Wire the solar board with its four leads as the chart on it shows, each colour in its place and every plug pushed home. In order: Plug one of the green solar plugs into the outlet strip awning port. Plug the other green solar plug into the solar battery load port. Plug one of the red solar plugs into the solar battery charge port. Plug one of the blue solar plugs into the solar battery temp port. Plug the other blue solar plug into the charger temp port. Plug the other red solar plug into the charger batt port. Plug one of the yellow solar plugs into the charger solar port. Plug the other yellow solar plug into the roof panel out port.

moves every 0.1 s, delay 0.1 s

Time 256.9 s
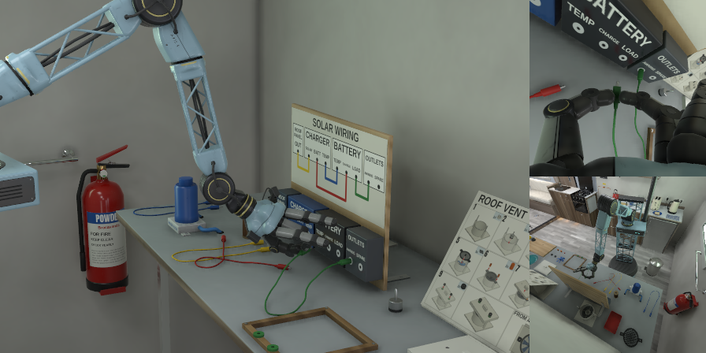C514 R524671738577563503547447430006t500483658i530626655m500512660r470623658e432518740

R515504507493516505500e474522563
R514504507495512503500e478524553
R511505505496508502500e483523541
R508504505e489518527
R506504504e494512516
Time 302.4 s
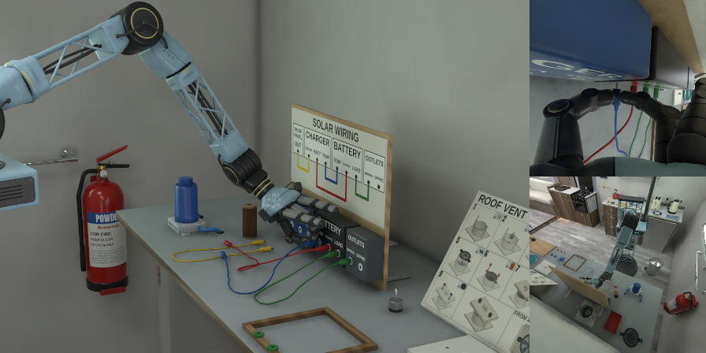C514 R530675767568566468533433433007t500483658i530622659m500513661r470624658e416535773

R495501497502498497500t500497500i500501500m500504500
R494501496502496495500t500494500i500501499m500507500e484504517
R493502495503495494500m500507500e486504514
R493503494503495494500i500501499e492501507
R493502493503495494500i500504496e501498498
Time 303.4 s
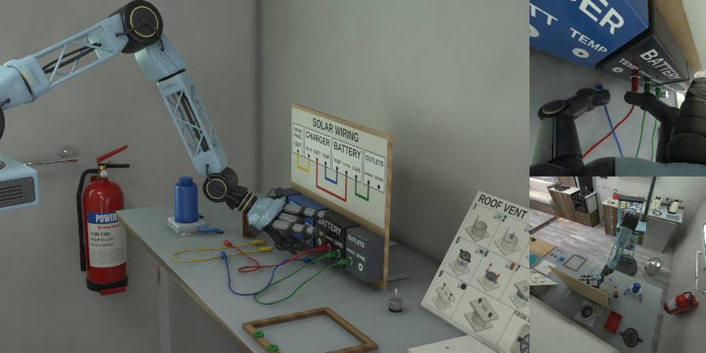C514 R525677763584553488532435431021t500477658i530622660m500520661r470624657e420534768

Re509501491
R500500500501498499500
R500500500t500501500i500503497
hold
hold
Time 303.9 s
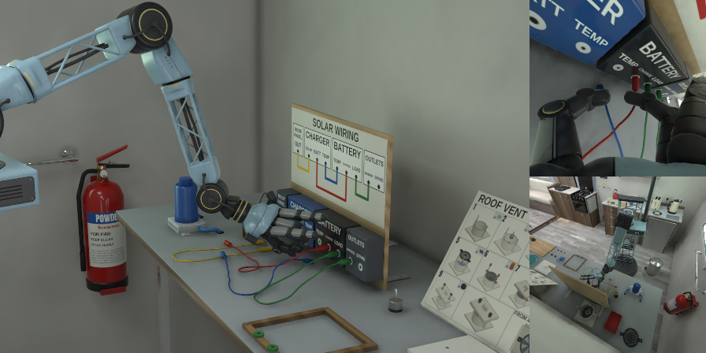C514 R524677762587549495532436431021t500476658i530620661m500520661r470624657e423534765

R500500500i500503497
R498498501t500498500m500502499
R492492504i500503497
R483485506501499500500i500503497
R472480506502497500500i500503497m500501500
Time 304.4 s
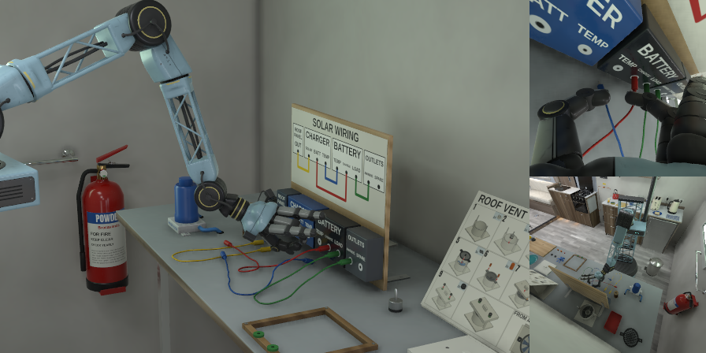C514 R521674764587549496533436431023t500475658i530618663m500522660r470624657e421531766

R467481502503492501500i500503497
R471486500505487502500
R477491498507483502500
R480494498508480503500
R480495498508479504500
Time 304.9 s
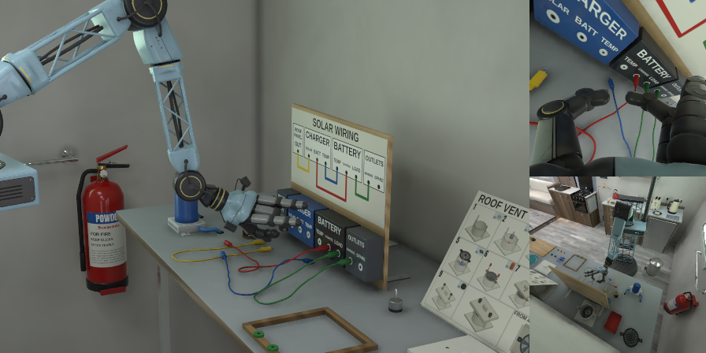C514 R506667765584551520550443435024t500475658i530616665m500522660r470624657e423518753

R480496499508478506500i500506495
R479497499507478507500e518488455
R479498499506477509500e515488455
R478500499504477510500i500505496e514490455
R479501499502478510500i500505496
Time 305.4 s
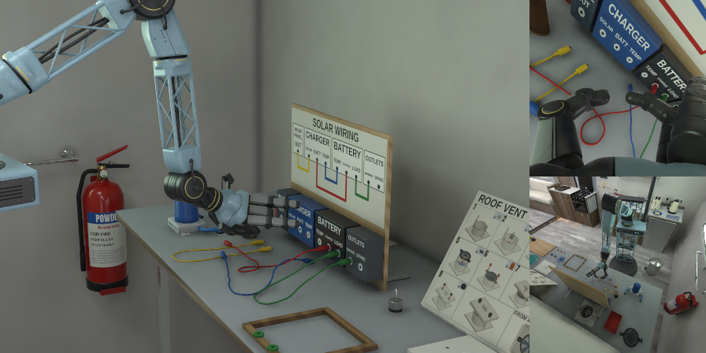C514 R495666766563557553578457454024t500475658i530619662m500522660r470624657e431512732

R479502499501478511500i500505496
R479503501500478512500i500504496
R480504500497479512500i500503497
R480505500495479511500e502495482
R481507501493479511500e498498503
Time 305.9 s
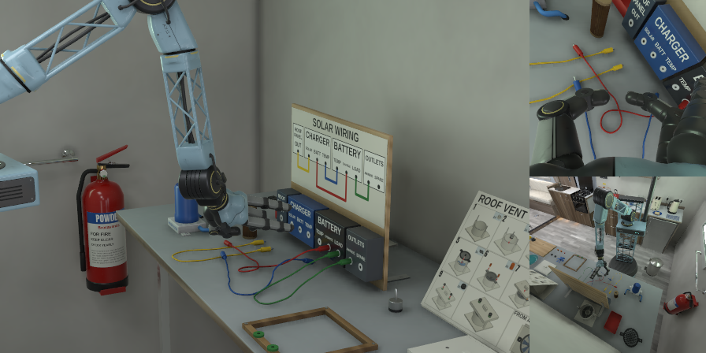C514 R483667767529567568595472486024t500475658i530624657m500522660r470624657e434508718

R479511502490479511500e494503524
R479515505488480511500e493506533
R482519506489483508500e496510530
R488520505492488505500e501514522
R494518505495493503500e503513514
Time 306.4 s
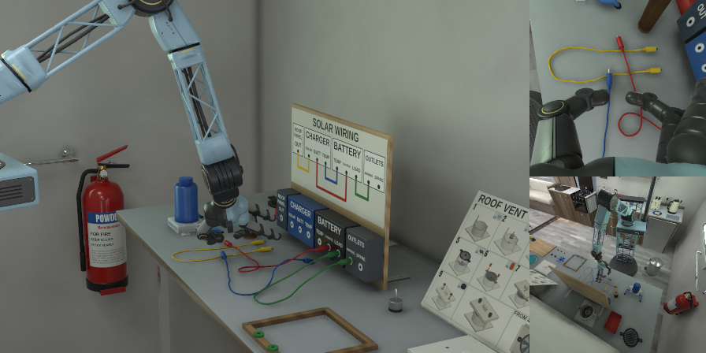C514 R473675769499580560597487519024t500475658i530625657m500522660r470624657e432512730

R497513504
R499509504
R499506502
hold
hold
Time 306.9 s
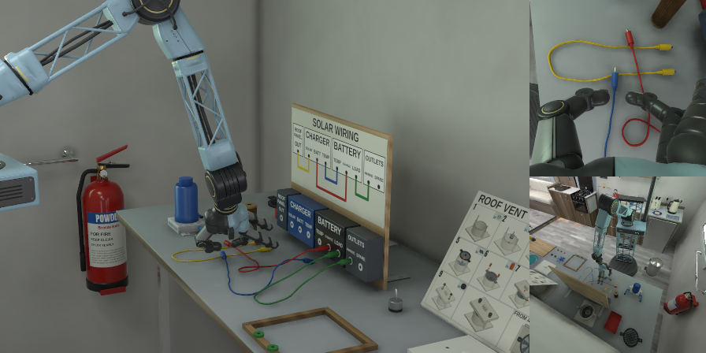C514 R472680770496581558597489522024t500475658i530625657m500522660r470624657e433515732

hold
R499503505
R498508510
R497512514
R498514514
R498513511
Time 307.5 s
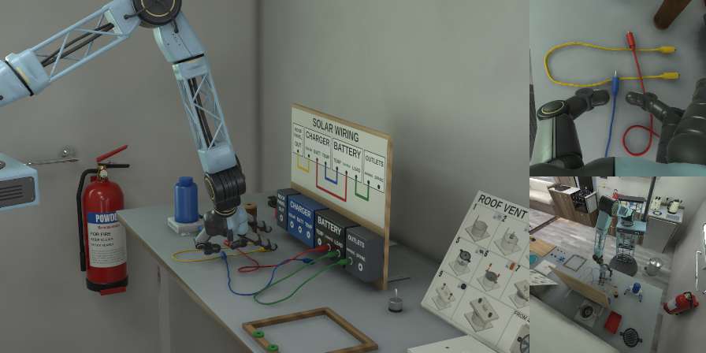C514 R471683774496581558597489522024t500475658i530625657m500522660r470624657e434519735

R498511508
R499508506
R499505504
hold
hold
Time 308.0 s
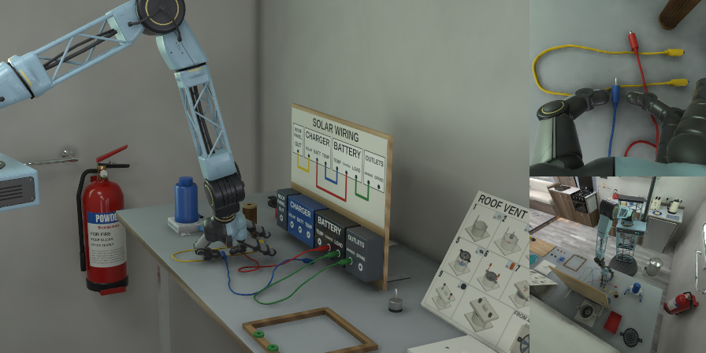C514 R470688778496581558597489522024t500475658i530625657m500522660r470624657e435522736

R500500500
hold
Rt500502500m500499500
Rt500505500m500495500
R500499499
Rt500504500m500495500
Rt500503500m500495500
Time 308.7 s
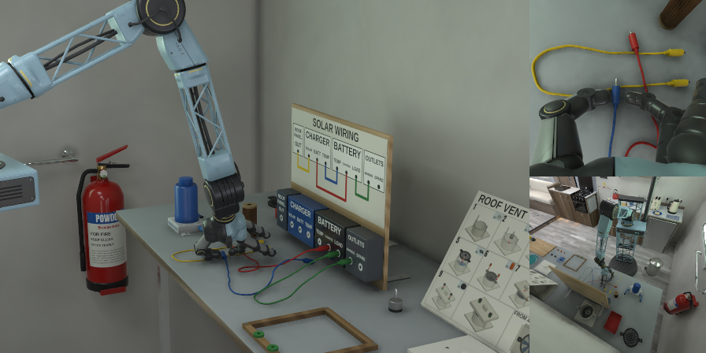C514 R470688778496581558597489522016t500479658i530625657m500518660r470624657e435522736

Rt500503500m500495500
Rt500503500m500495500
Rt500504500m500495500
Rt500504500m500495500
Rt500504500m500499500
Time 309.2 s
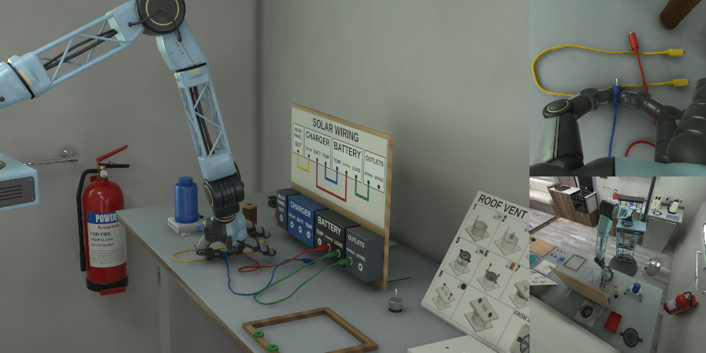C514 R470688777496581558597489522007t500482658i530625657m500512660r470624657e435522736

Rt500502498i500498502m500495497r500499501
Rt500505495i500493506m500489493r500496504
Rt500508494m500484490r500492507
Ri500492506m500485491r500491508
Rt500510495i500492506m500484491r500492506
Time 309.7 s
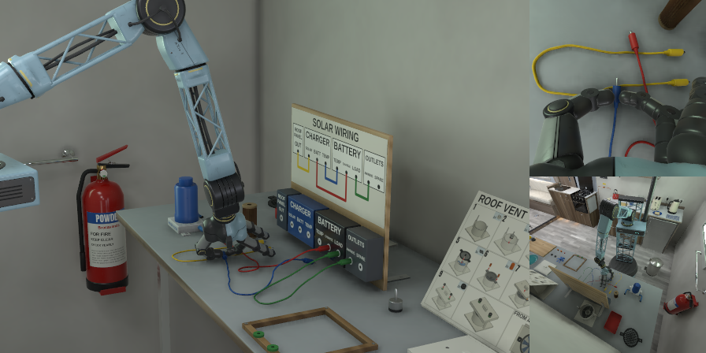C514 R470688778496581558597489522006t500483658i530619662m500512660r470620662e435522736

Ri500492506r500492506
Ri500492505r500492505
Rt500510494i500492505r500492505
R499500500i500492505m500485491
Ri500492505r500492505
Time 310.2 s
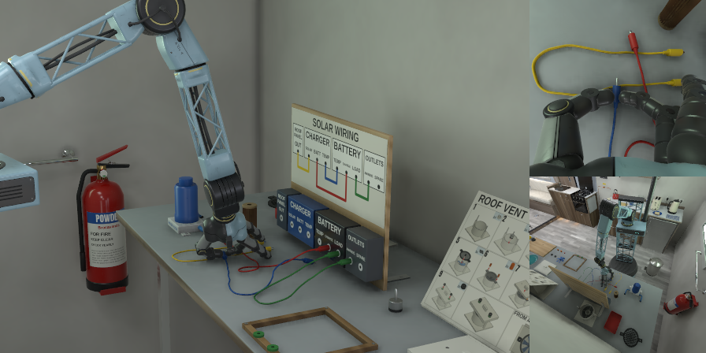C514 R470688777497581558597488522006t500482659i530607670m500512660r470610668e435522736

Ri500492505r500492505
Ri500509494r500509494
Ri500509495r500509494
hold
Ri500509494r500507494
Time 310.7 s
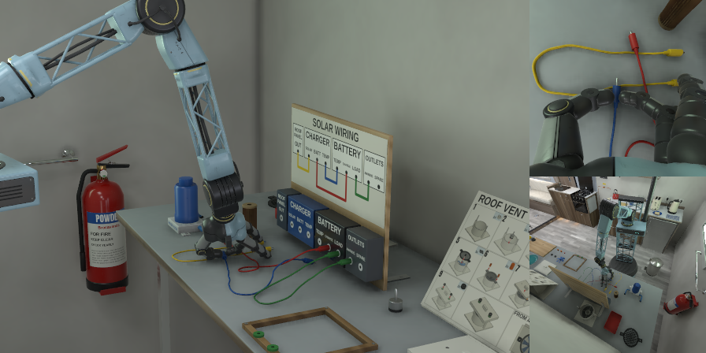C514 R470688778497581558597488522006t500483659i530610669m500512660r470617664e435522736

Ri500507494r500503497
Ri500506495r500503497
Ri500507495
hold
hold
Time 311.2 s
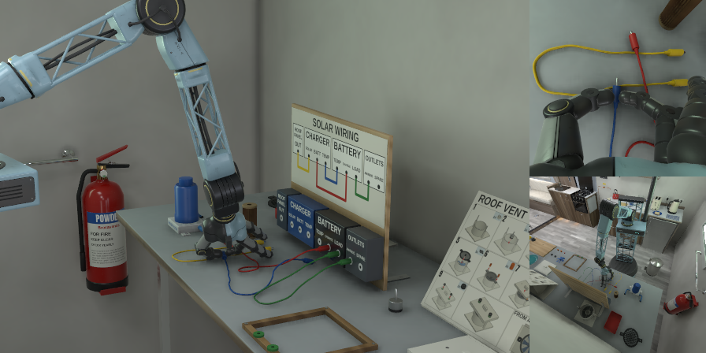C514 R470688777496581558597489522006t500483659i530619662m500512660r470616664e435522736

hold
R500489500
R500475500501500500500
R502459499504500500500
R505448498506500500500
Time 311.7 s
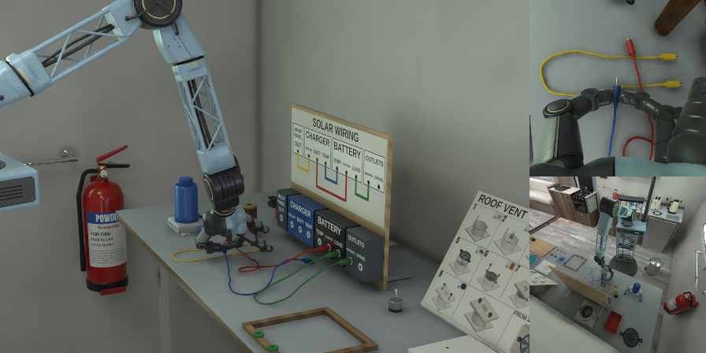C514 R470679778496580560597488522006t500482659i530621660m500512660r470616664e432515734

R511434498510501501500
R516424498513502501500
R522418497516503501500
R528416496518504500500
R534415496520504500500
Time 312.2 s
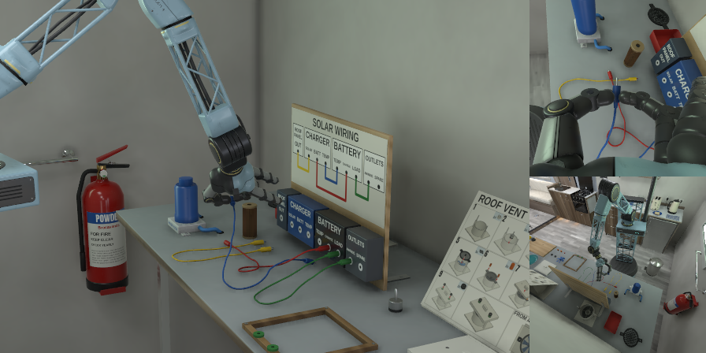C514 R479640777499565576598485514006t500482659i530621660m500512660r470616664e422495720

R539415496520504499500
R542416497520504499500
R543416498520504498500
R542415497520504498500
R539415497519503498500
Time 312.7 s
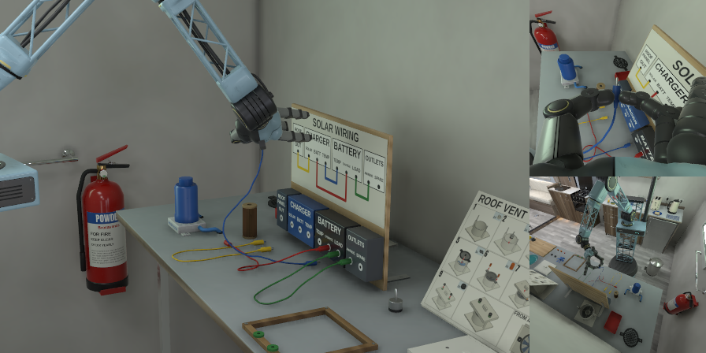C514 R500597776507537593598480501006t500482659i530621660m500512660r470616664e417486706

R533415498517503498500
R526415499514503498500
R519414499511503499500
R513416498509502499500
R507422499
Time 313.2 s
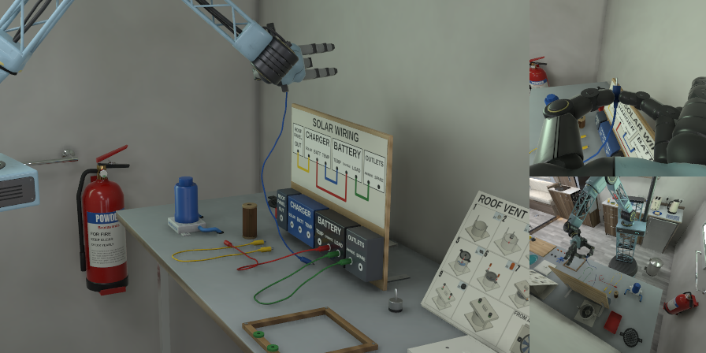C514 R512553775511516598597479492006t500482659i530621660m500512660r470616664e408478700

R503432500
R497444501502500500500
R492456501
R485471500
R477481501
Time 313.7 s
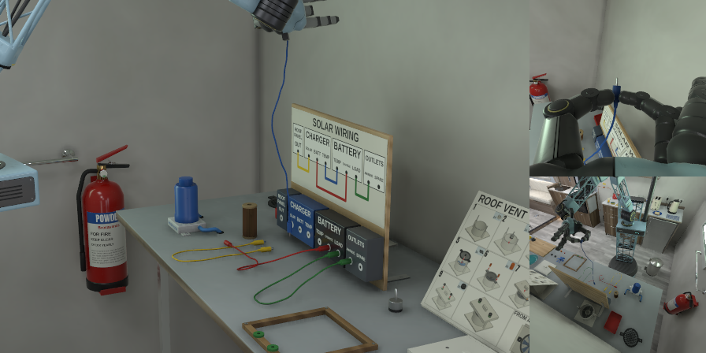C514 R510526776511514598597479492006t500482659i530621660m500512660r470616664e396470698

R466492502
R458497502500498500500
R450500502
R445500502500497500500
R443503502500497500500
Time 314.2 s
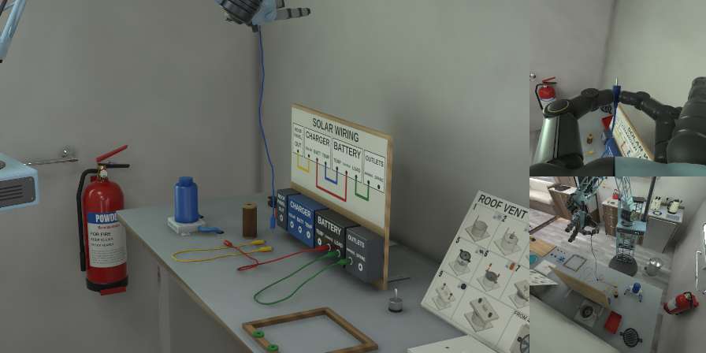C514 R488524776510513599598479493006t500482659i530621660m500512660r470616664e379461696

R447507502500496500500
R455514502499496500500
R463521503499496500500
R471529502499496500500
R480535501500496500500
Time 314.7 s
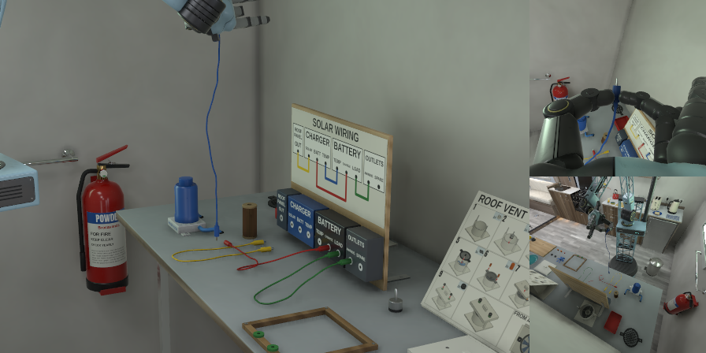C514 R465533777505514599598479498006t500482659i530621660m500512660r470616664e367457695

R490539497499496500500
R499539492498496501500
R507539480496497501500
R513538468494498500500
R519535455492499500500
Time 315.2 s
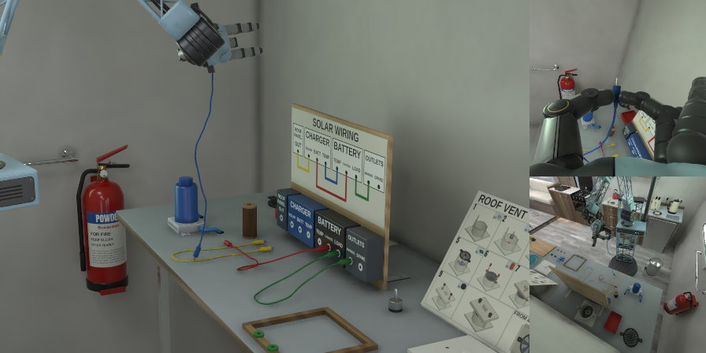C514 R465553770500518598598479504006t500482659i530621660m500512660r470616664e380462696

R523532447491499500500e526511488
R524528443491499500500
R525525441491499499500
R523521445492500499500
R520518451492500500500
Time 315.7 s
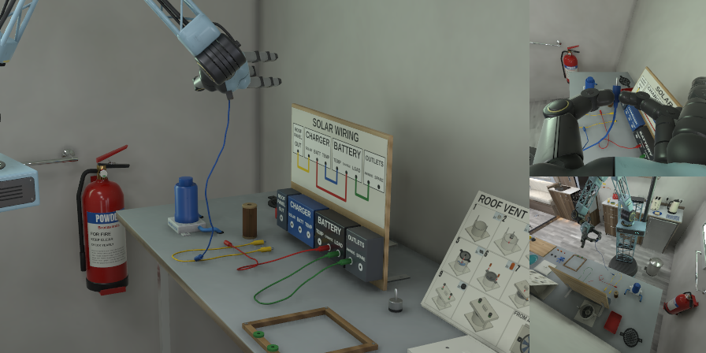C514 R478567741500532595597479508006t500482659i530621660m500512660r470616664e393467690

R517514460493501500500
R514511468495501499500
R509508479497500499500
R505504487498500500500
R502501495
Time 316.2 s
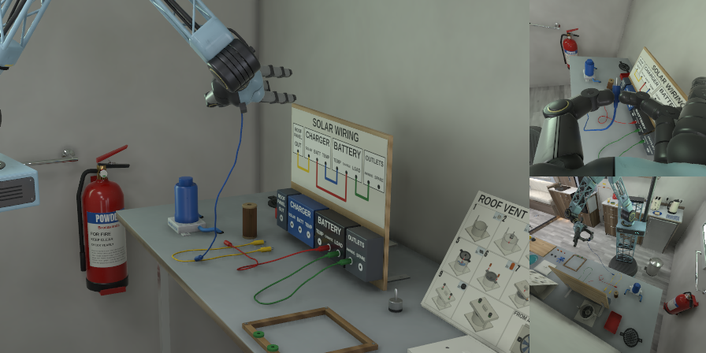C514 R484573726500539592597479509006t500482659i530621660m500512660r470616664e399471686

R500500499
R500500500499500500500
hold
R500500500
hold
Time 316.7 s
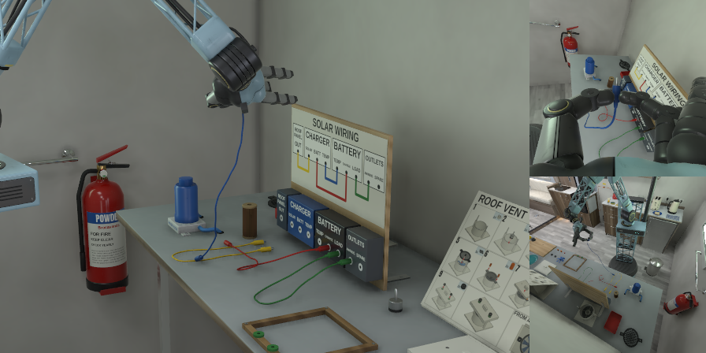C514 R484573726500540592597479509006t500482659i530621660m500512660r470616664e398471687

hold
hold
hold
hold
hold
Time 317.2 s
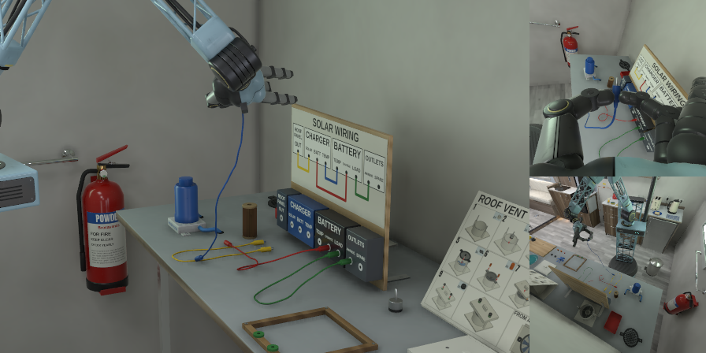C514 R484573726500540592597479509006t500482659i530621660m500512660r470616664e398471687

hold
hold
hold
R506501493501501500500
R512502484
R521504473502502500500
